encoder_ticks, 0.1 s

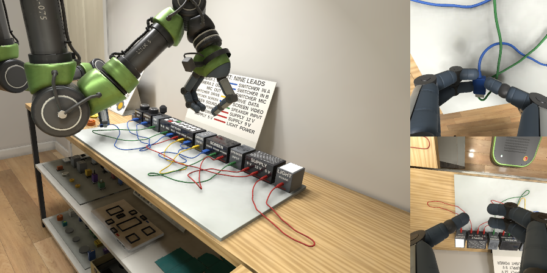R joints 16 -3 137 -37 -109 -138, 372 -370 277, -1 1 -100, -19 98 1, 25, tips 0 -22 130, 12 20 131, -12 21 131. L joints 18 -2 97 32 -111 54, 438 282 56, 15 5 -99, -38 -92 -10, 9, tips 0 16 126, 12 -8 129, -12 -13 130. Torso joints 775. Base. Camera -99 -831 447, 68 66 -33, 71 -70 7
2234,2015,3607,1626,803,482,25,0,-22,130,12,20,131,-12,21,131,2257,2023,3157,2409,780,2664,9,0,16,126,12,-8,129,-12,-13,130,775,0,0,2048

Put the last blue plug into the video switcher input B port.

2234,2015,3606,1626,803,482,25,0,-22,130,12,20,131,-12,21,131,2232,2012,3178,2340,779,2510,0,0,3,119,12,1,124,-12,1,123,775,0,0,2048
